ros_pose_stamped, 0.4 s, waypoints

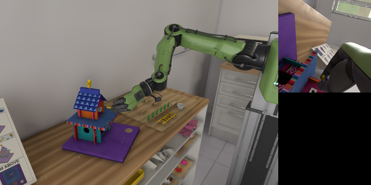R 526 -539 1050, 36 -83 -42, 90 42 -7, 0, tips 15 38 124, 16 55 125, 6 44 69, -10 41 62. Base. Camera 1059 -15 1439, -74 -55 -39, -61 79 3
pose: {position: {x: 0.5262, y: -0.5393, z: 1.0498}, orientation: {x: 0.437, y: 0.721, z: -0.313, w: 0.437}}
gripper: {position: 0.0000}
thumb: {thumb_x: 0.0150, thumb_y: 0.0375, thumb_z: 0.1236}
index: {index_x: 0.0162, index_y: 0.0553, index_z: 0.1251}
middle: {middle_x: 0.0064, middle_y: 0.0436, middle_z: 0.0694}
ring: {ring_x: -0.0097, ring_y: 0.0410, ring_z: 0.0616}
base: {forward: 0.0000, left: 0.0000, turn_left: 0.000}

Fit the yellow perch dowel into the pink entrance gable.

pose: {position: {x: 0.5307, y: -0.5561, z: 1.0431}, orientation: {x: 0.433, y: 0.728, z: -0.312, w: 0.431}}
thumb: {thumb_x: 0.0149, thumb_y: 0.0397, thumb_z: 0.1231}
index: {index_x: 0.0159, index_y: 0.0527, index_z: 0.1246}
middle: {middle_x: 0.0063, middle_y: 0.0434, middle_z: 0.0697}
ring: {ring_x: -0.0097, ring_y: 0.0410, ring_z: 0.0615}
base: {forward: 0.0001, left: 0.0000, turn_left: 0.000}
